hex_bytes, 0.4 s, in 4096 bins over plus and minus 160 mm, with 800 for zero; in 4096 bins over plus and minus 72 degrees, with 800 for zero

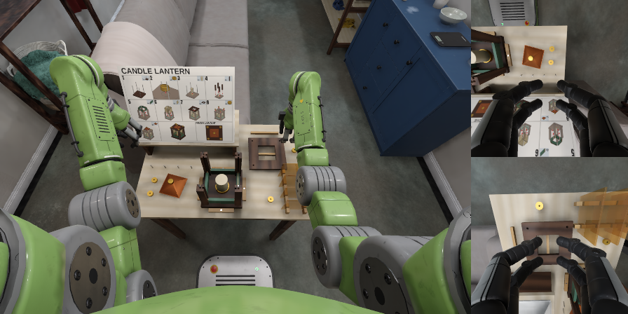R 208 686 493, 0 100 0, -1 0 -100, 21, tips 19 -19 146, 18 19 147, -18 19 147, -18 -19 146. L -347 562 383, 0 100 0, -100 0 5, 21, tips 18 19 147, 18 -18 146, -18 -19 147, -18 19 147. Base. Camera 1658, 0 87 50, 100 0 0

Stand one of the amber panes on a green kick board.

81C81A7F78047FE800D3C80080080080080080080080080080080080081A7DE7EE7FE7FC800D4A8008008008008008008008008008008008003B9642805
